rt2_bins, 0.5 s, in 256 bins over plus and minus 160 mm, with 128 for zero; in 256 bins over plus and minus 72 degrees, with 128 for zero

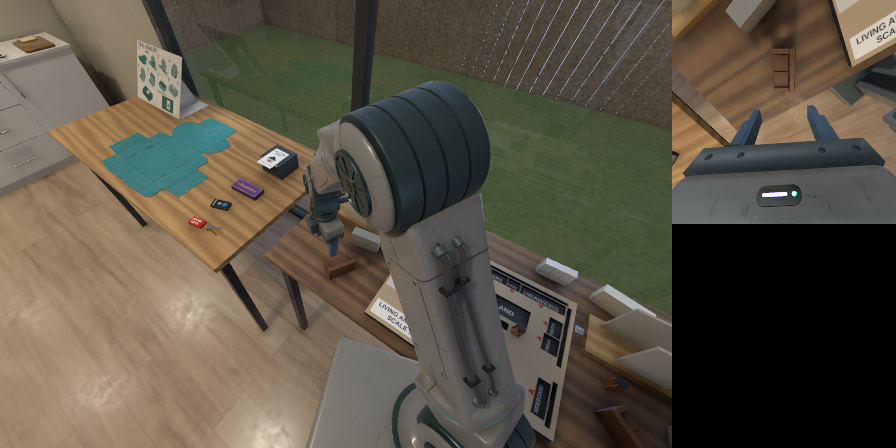R 388 323 177, 0 0 -100, -71 -71 0, 66. Base. Camera -4 173 777, 60 19 -78, 30 -95 0

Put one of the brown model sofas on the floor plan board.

0 127 129 128 128 128 128 102 128 128 121
